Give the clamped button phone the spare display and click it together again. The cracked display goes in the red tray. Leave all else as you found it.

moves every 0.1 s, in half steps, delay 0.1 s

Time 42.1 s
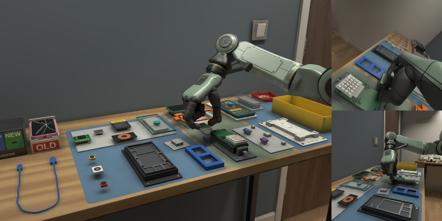C520 R539590459507598484410499457016t522531629i524580631m508553577r487550568e615549424

R567512505499508497500m500501499r500502499
R542518502
R520516502498502499500
R506512502
R499506502499500497500
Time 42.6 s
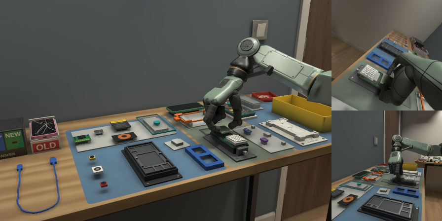C520 R547593460507598483409499460017t522531629i524580631m508554576r487552568e621552420

R500502500
hold
hold
R500500500
R498502499500502500500
R498504499
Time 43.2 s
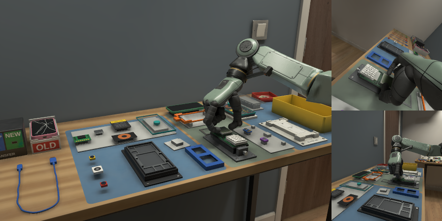C520 R547593460508598483409500460017t522531629i524580631m508554576r487552568e621552420

R500506500
R500508500
R500506500
hold
R500502500
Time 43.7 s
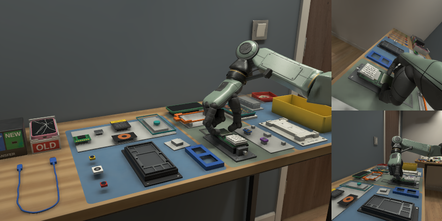C520 R547595460508598483408500460017t522531629i524580631m508554576r487552568e621552420

hold
hold
hold
R500496500
R500490500
R500492500500502500500
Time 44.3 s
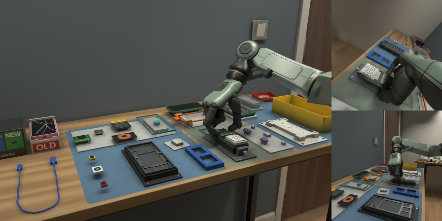C520 R547594460508598483408500460017t522531629i524580631m508554576r487552568e621552420

hold
R501502498
R500506500
R500508500
R500506500
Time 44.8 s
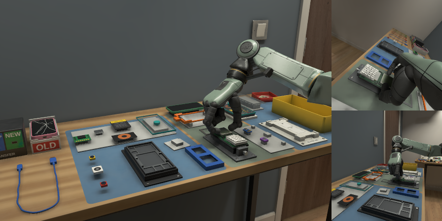C520 R547594460507598483408500461017t522531629i524580631m508554576r487552568e622552420

hold
hold
hold
hold
hold
Rt501504498i500495498
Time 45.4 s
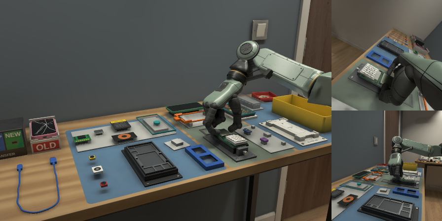C520 R547595460507598483408500461017t522531629i524580631m508554576r487552568e622552420

R500498500t500499500i500499500
Ri500501500
hold
Rt500499500i500502500m500500501r500500501
Rt500496500i499505500m500499506r500498505
